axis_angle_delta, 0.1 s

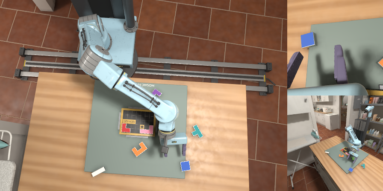R 659 416 79, 81 11 -58, 14 -99 1, 63. Base. Camera 633 323 1028, -22 -2 -98, -8 100 -1

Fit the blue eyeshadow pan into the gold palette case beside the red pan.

position: 2.8 3.9 -0.7; rotation: 0.19 -0.38 0.91 3.1
